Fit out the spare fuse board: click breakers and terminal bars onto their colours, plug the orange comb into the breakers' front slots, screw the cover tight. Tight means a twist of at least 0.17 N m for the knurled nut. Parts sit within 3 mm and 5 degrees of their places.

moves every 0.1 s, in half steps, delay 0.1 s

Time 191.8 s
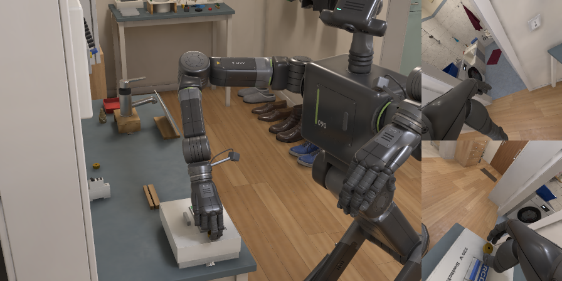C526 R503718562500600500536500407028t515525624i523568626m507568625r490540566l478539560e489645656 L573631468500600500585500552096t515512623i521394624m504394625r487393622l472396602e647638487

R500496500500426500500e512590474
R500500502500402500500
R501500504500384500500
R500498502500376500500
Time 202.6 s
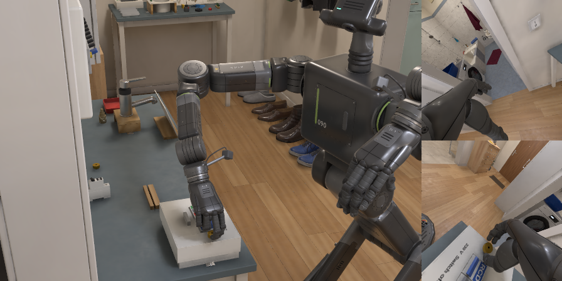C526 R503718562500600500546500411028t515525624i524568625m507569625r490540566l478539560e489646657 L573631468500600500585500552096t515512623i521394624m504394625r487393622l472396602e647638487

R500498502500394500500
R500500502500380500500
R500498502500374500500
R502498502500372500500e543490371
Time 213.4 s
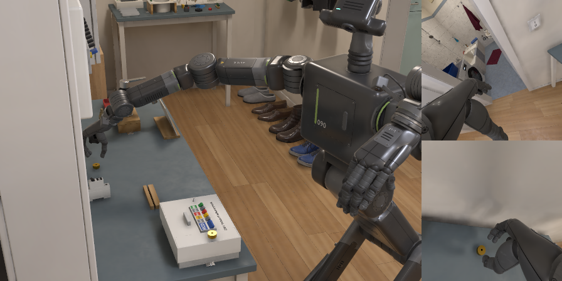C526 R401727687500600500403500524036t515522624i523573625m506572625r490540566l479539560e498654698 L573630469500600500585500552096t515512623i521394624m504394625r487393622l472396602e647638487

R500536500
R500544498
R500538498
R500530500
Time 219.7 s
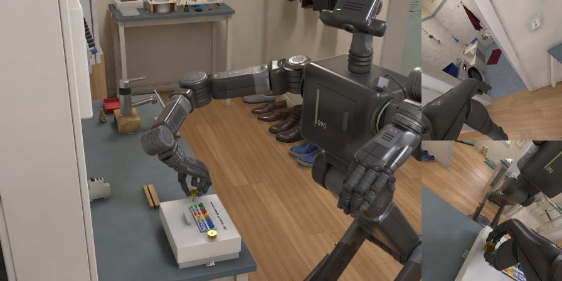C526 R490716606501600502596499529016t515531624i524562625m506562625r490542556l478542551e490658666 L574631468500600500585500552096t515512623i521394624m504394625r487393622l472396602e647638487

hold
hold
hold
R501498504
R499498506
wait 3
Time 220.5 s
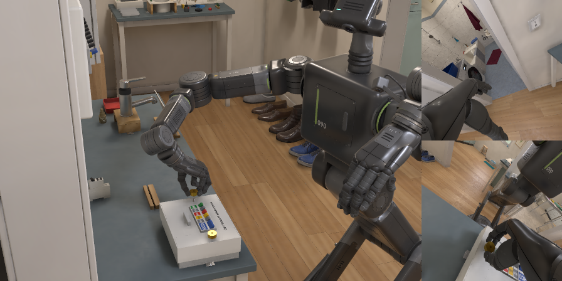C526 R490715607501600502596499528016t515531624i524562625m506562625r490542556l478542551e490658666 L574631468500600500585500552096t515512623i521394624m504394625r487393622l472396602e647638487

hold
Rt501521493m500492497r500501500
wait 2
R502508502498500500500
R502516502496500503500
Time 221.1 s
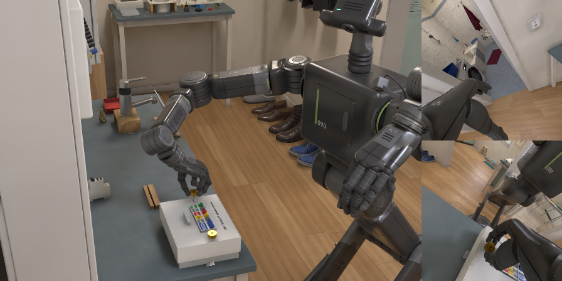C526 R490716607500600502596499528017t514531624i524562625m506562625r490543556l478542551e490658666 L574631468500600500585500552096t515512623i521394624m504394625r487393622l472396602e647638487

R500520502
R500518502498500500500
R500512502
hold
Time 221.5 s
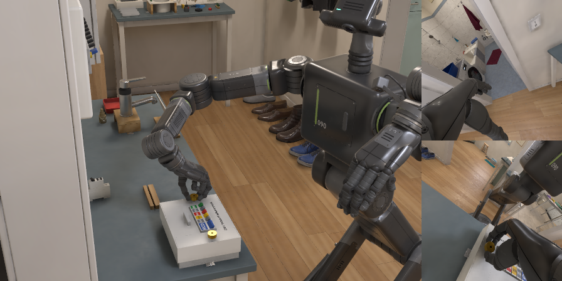C526 R490720607500600500596500528017t514531624i524562625m506562625r490543556l478542551e490660667 L573631468500600500585500552096t515512623i521394624m504394625r487393622l472396602e647638487

hold
R500500502498546500500t502519494i498489497
R500498502498594500500t502517495i498490497m500493498
R501498504498620500500t501516495i498490497m500494498e518502602
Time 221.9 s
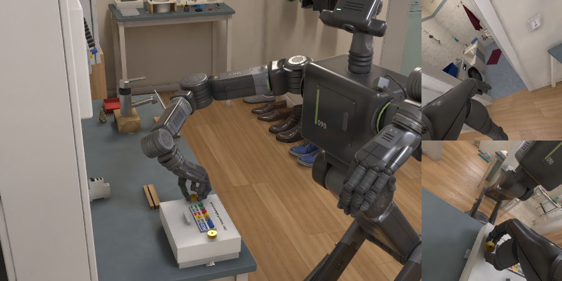C526 R490720607500600500600500509017t515531624i524562626m506562625r490543556l478542551e491660669 L574631468500600501585500552096t515512623i521394624m504394625r487393622l472396602e647638487

R501500504500620500500t501514496i498491497
R501500504500622500500t501513496i499492497m500495498
R500500502500620500500t502512497i499493498e534484600
R500500502498612500500
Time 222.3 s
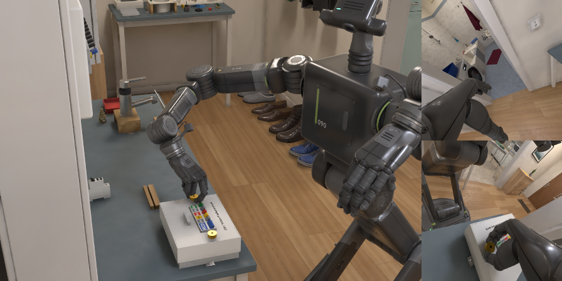C526 R490720607500600501573501432017t514530624i524562625m507563625r490543556l478542551e495660689 L574631468500600500585500552096t515512623i521394624m504394625r487393622l472396602e647638487

R500498502498600500500t503513496
R502500502498592500500
R502500502498584500500
R502500502500578500500
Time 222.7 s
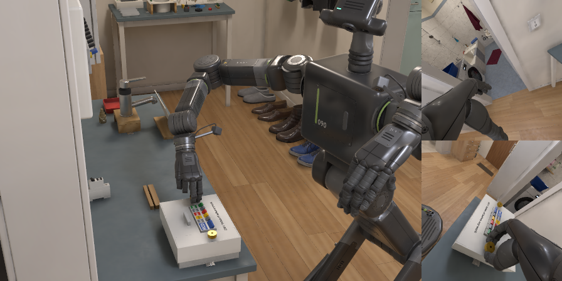C526 R490720607500600500506500400017t514530624i524562625m507563625r490543556l478542551e502656705 L574631468500600500585500552096t515512623i521394624m504394625r487393622l472396602e647638487

R502500502500578500500t503516495i498491497m499493497
R502500502500580500500
R502500502500582500500t503517495m499492497
R502500500500586500500t504518495i498490497
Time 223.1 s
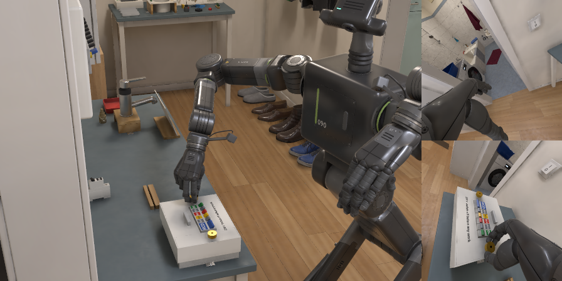C526 R490720607500600500460500409017t514531624i524562625m506563625r490543556l478542551e503657707 L574631468500600500585500552096t515512623i521394624m504394625r487393622l472396602e647638487

R502500500502600500500t504518494m500491497
R502500500502612500500
R500500500502618500500t503516495m500492497e469556402
R500500500502614502500t503515495
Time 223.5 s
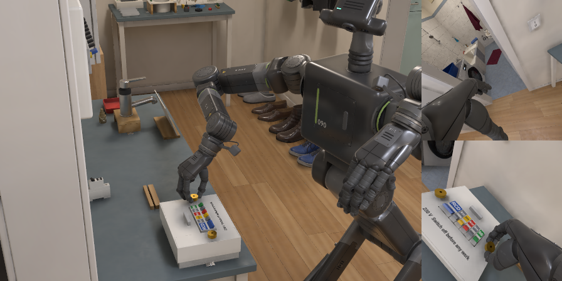C526 R490720607501600499406501467017t515531624i523563626m506563625r490543556l478542551e499668694 L574630469500600500585500552096t515512623i521394624m504394625r487393622l472396602e647638487

R502498500502598502500t503514496i499491497m500493497
R502498500502582502500e491538414
R502500500502574500500e482500422
R502500498502578498500e463436417
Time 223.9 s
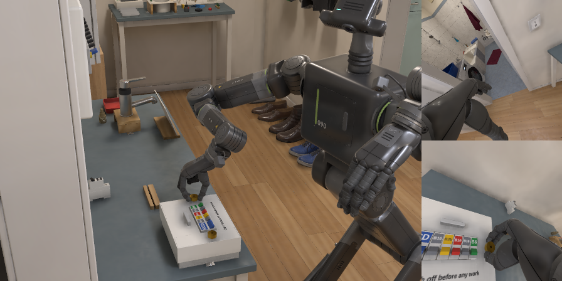C526 R490720607500600499404500527017t515531624i524562625m506563625r490543556l478542551e496674677 L573630468500600500585500552096t515512623i521394624m504394625r487393622l472396602e647638487

R502500500502586498500e458400412
R500498500504582499500t502509497i499494498m500495498e470412422
R500494500504552499500t501502500i500498500m500498500e486448452
Rt500499500i500501500m500501500
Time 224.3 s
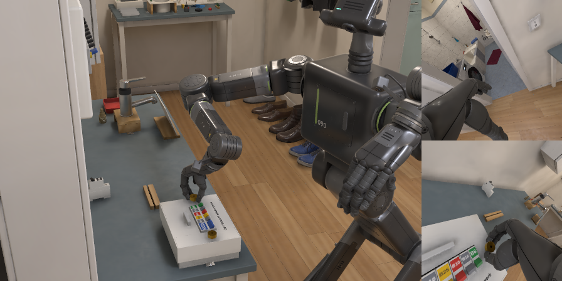C526 R490720606500600499429500570018t514531624i524563626m507564625r490543556l478542551e490659663 L574631468500600500585500552096t515512623i521394624m504394625r487393622l472396602e647638487

R500494502t500498500i500501500e497486494
Rt500498500i500502500m500501500
Rt500497500i500502500m500502500
Rt501497500i500503500m500503500
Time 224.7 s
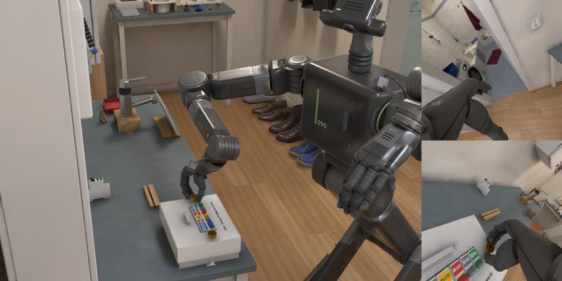C526 R490719606500600500429500571023t514528624i524566626m507566626r490543556l478542551e490657662 L574631468500600500585500552096t515512623i521394624m504394625r487393622l472396602e647638487

Rm500503499
Ri499503500m500501500r500499501l500499501
R499494504500466500500i499501500r500500503e497476517
R499490504500418500500r500498506l501498505
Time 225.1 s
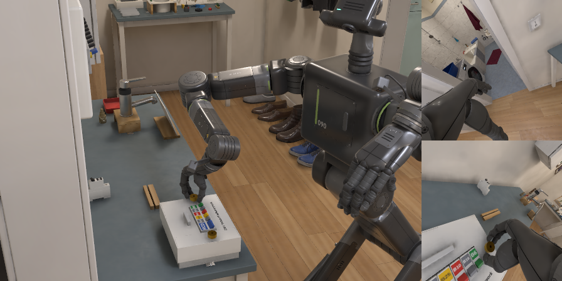C526 R490719606501600500424500565028t515526624i524569626m507568625r490542557l478541552e489656663 L574631468500600500585500552096t515512623i521394624m504394625r487393622l472396602e647638487

R501488506500386500500r500499504l500499503e500450581
R503494506500376500500r500498506l501499506e509458600
R501496504498376500500r500499505l500499504
R500498502498374500500r500498503l501499504e531468620
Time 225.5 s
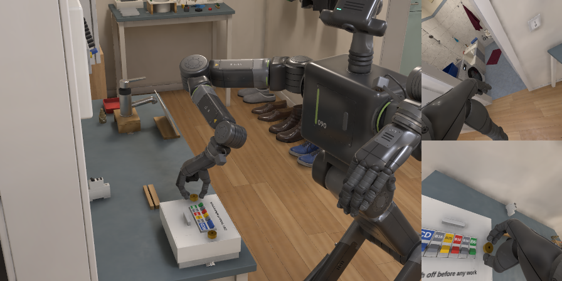C526 R490718607501600501401501489028t515526624i523568626m507568625r490540564l479539558e491647682 L574630468500600500585500552096t515512623i521394624m504394625r487393622l472396602e647638487

R500498502500378500500r500500502l500500502
R500498502500384500500
R498498502498398498500
R498498502498418498500e519472537
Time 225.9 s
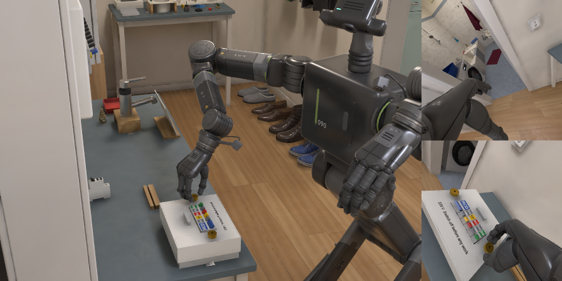C526 R491718607500600502439501420028t515526624i523568626m507568625r490540566l479539559e498642700 L574630468500600500585500552096t515512623i521394624m504394625r487393622l472396602e647638487

R498498500498432498500 Le500498502
R498498500498438498500
R496496501498440500500e499472492 Le505496503
R496500503500442500500e497496492
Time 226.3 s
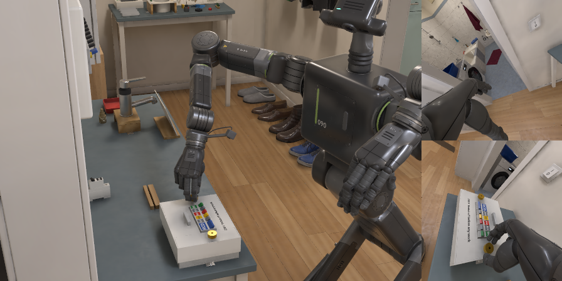C526 R490718607500600501481501402028t515526624i523568626m507568625r490540566l479539560e499635701 L574631468500600500585500552096t515512623i521394624m504394625r487393622l472396602e647638487

R498498500500444500500e498522498
R500500500500446500500
R500500502500444500500
R500498502500432500500
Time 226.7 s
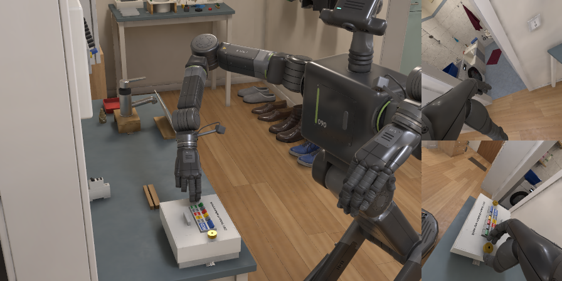C526 R490718607500600501514501401028t515526624i523568626m507568625r490540566l479539560e498639700 L574631468500600500585500552096t515512623i521394624m504394625r487393622l472396602e648638487

R500498502498418500500
R502500500498406500500
R500500500500392500500
R500498500500382500500e469512404
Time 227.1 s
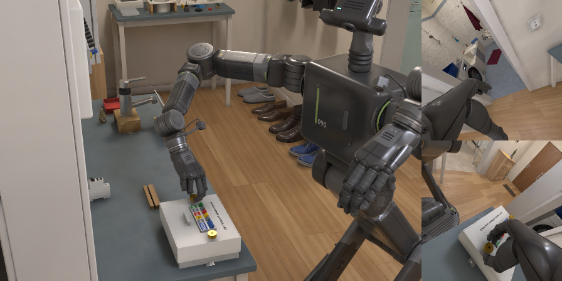C526 R490718607499600500574501433028t515526624i523568626m507568625r490540566l479539560e493645689 L574630468500600500585500552096t515512623i521394624m504394625r487393622l472396602e648638487

R500498500500376500500
R500498500500374500500e479500390
R502500502502374500500
R498498502502374502500e493492400
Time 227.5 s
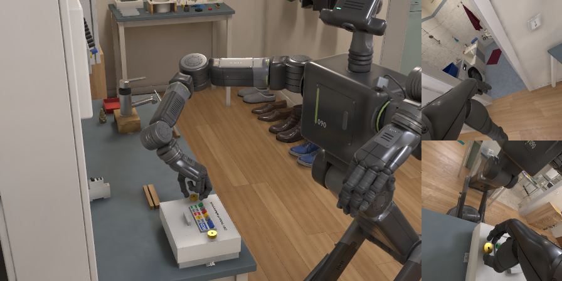C526 R490718606500600499599500512028t515526624i523568626m507568625r490540566l479539560e489646668 L573631468500600500585500552096t515512623i521394624m504394625r487393622l472396602e648638487

R500502502500374502500
R499504504500372502500i500498500m500499500e502488429
R499506504500374502500t500504499i500496499m500497499r500500499e504482442
R499504504501386504500t500502501m500497500r499500500
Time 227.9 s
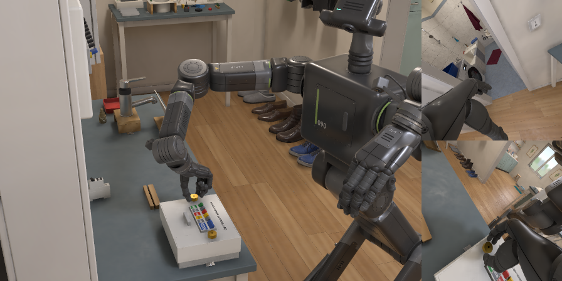C526 R490718606501600499563500578027t515526624i523567626m507568625r490540566l479539560e489645657 L573631468500600500585500552096t515512623i521394624m504394625r487393622l472396602e647638487

R500502502500428502500t500503501i500497500m500496500
Rt500500501i500501500m499500500r500500501
R498500502500496502500t501507498i500496499m500497499r500500499l500500499
Rt501513495i499493497m500495497r500500497l501500497
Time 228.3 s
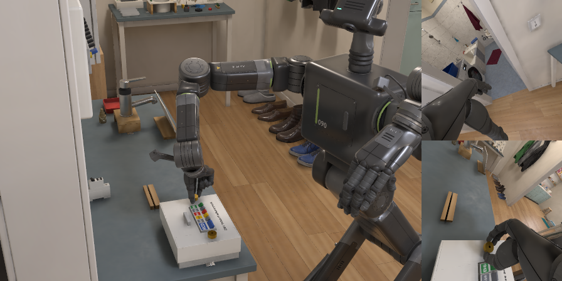C526 R490719606500600500525500597021t515529625i524565625m506565625r490540566l478539559e489643651 L574631468500600500585500552096t515512623i521394624m504394625r487393622l472396602e647638487

R500498502500500500500t502517494i499490497m500491497
R500498502500512500500t502518495i499489498m499491497r500500497
R501498504500554500500t502518495i499489498r500500497l501500498e498508513
R499498504500596500500i498489497l501500498
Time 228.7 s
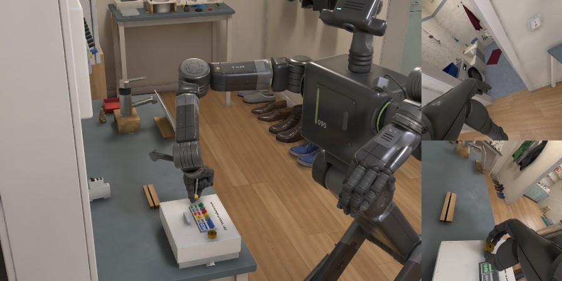C526 R490719606500600500531500595017t515531624i524564625m506562624r490540563l479539557e489643651 L574631468500600500585500552096t515512623i521394624m504394625r487393622l472396602e647638487

R499498504500620500500t503519493m500493497r500500497l500500498e496518545
R499498504498624500500t505520493i498489496r500501497l500500498
R501498504498628500500t505519493l500500498e500508579
R501498504498626500500t505519494r500501497l500501498
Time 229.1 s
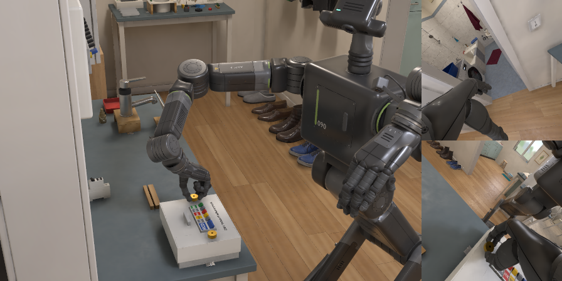C526 R490719606499600500594501533016t513531624i525563625m506561624r490541559l479540554e489647663 L573631468500600500585500552096t515512623i521394624m504394625r487393622l472396602e647638487

R501498504500628500500e509500600
R501498506498628500500
R501498506498626500500t506519494r500501499l500501499e526490613
R503498506498624500500
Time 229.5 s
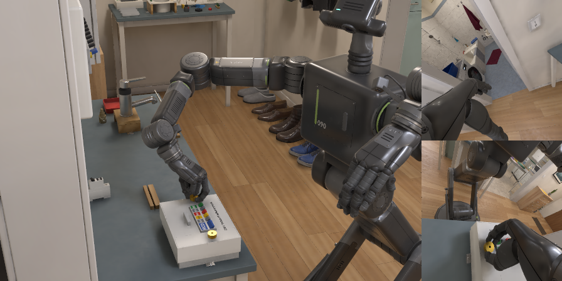C526 R490719606499600501586501448016t513531624i525563625m506561624r490541557l478541552e492647684 L573631468500600501585500552096t515512623i521394624m504394625r487393622l472396602e647638487

R503498504498616498500t506518494i497490497m500494498r500501499l500501499e532480590
R503500504498606500500t505517495r500501499
R503498504498590500500e520462545
R505498503498572500500
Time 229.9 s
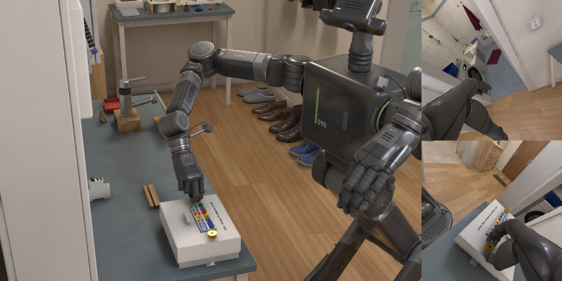C526 R489719607499600501529501404017t515531624i524563625m506561624r490542556l478542551e497641698 L574631468500600500585500552096t515512623i521394624m504394625r487393622l472396602e647638487

R505498503498560500500
R504498501500554500500e505470505
R504500501500554500500t505516495m500495498
R506500501500556500500t504515495i499490497
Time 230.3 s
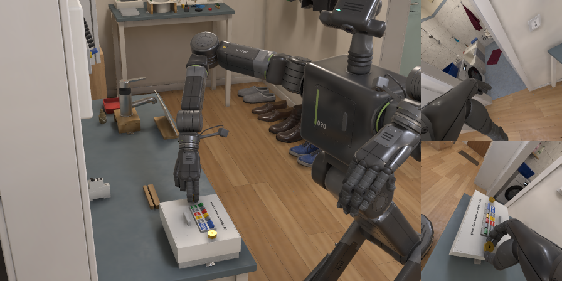C526 R490719607500600501494501400017t515531624i523564625m506561624r490543556l478542551e498637700 L573630468500600500585500552096t515512623i521394624m504394625r487393622l472396602e647638487

R506500501498558500500
R504498501498560500500
R504498501500564500500t505516495i498489497
R504500499500576500500t505517494i498489496m500494497e486524478
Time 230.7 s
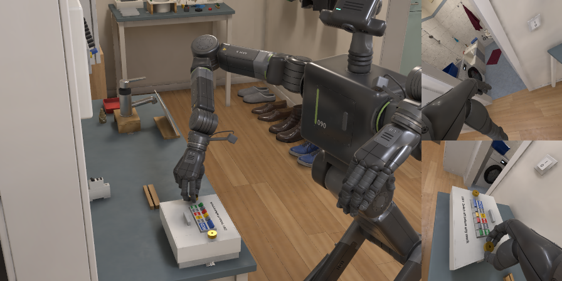C526 R490719607500600501450501414017t515531624i524564625m506562624r490543556l478542551e499641701 L573631468500600500585500552096t515512623i521394624m504394625r487393622l472396602e647638487

R504500499500594500500i497488496
R504498497500610500500m500494498
R504498497500620500500t505519494i498488496m500494498e462526395
R502498498500624502500t505520494i498487496m500493498
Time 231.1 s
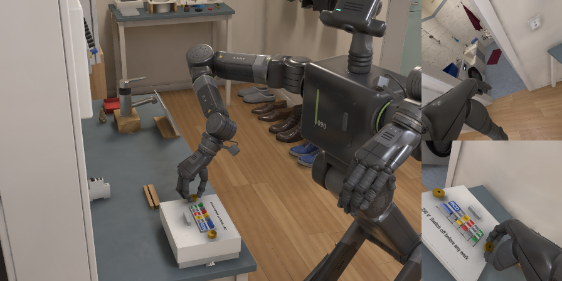C526 R490719607501600500409501459017t515531624i523563625m506561624r490543556l478542551e495645693 L574630469500600500585500552096t515512623i521394624m504394625r487393622l472396602e647638487

R502498498500626502500t505520493
R502498498500626502500e484534387
R502500498502626500500t504519494i498489496m500495498e489496390
R500498498502598500500t502510497i499494498m500497499e494468410
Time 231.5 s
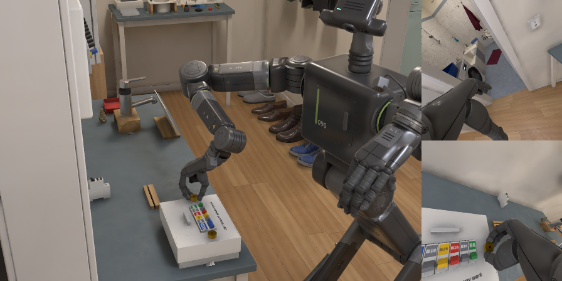C526 R490719607501600499410501543016t515531624i523563625m506561624r490543556l478542551e490652671 L574631468500600500585500552096t515512623i521394624m504394625r487393622l472396602e647638487

R500494498502554502500t500499500i500499500m500499500
R500492500i500501500m500501500
Rt501498500i500501500
Rt501498500i500502500m500501499
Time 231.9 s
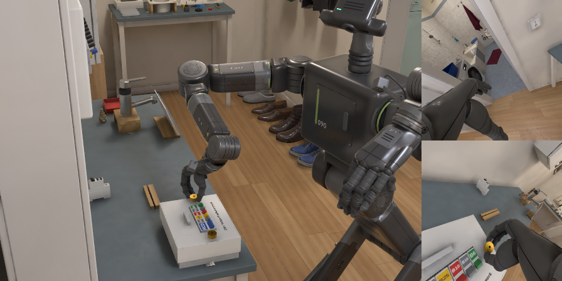C526 R490719607500600500430500571021t515528624i523565626m506563625r490543556l478542551e489648660 L574631468500600500585500552096t515512623i521394624m504394625r487393622l472396602e647638487

Rt500497500i500502500m500502499
Rt500497500i500503500m500503499
Rt500498500
Rm500502500
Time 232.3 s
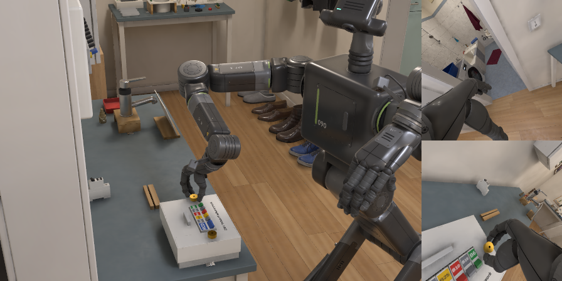C526 R490719606500600500430500571026t515525624i524568626m506566624r490543556l478542551e489648660 L574631468500600500585500552096t515512623i521394624m504394625r487393622l472396602e647638487

R498498502500474500500m500500501
R498494502500428498500m500501501r500499502l500499502e499474541
R499492504498390500500m500501501r500499504l501498503
R501494506498376500500r500497505l501497504e509462596
